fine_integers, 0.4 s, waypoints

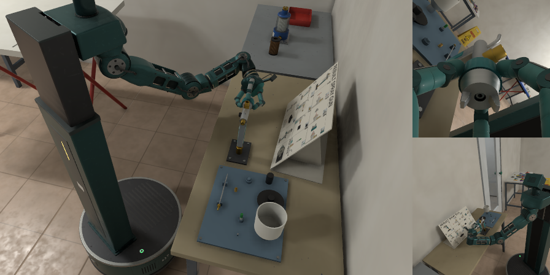R 420 -345 971, -87 -49 0, -44 77 46, 40, tips 0 -29 152, 24 14 152, -24 14 152. Base. Camera -395 -894 1735, 52 49 -70, 70 -72 2
42001,-34474,97085,7505,-13817,296,4001,0,-2940,15188,2383,1376,15161,-2425,1400,15212,0,0,0

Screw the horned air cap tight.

42055,-34510,97069,3572,-15471,4640,2637,0,-2876,15138,2328,1323,15116,-2339,1308,15168,3,-1,1
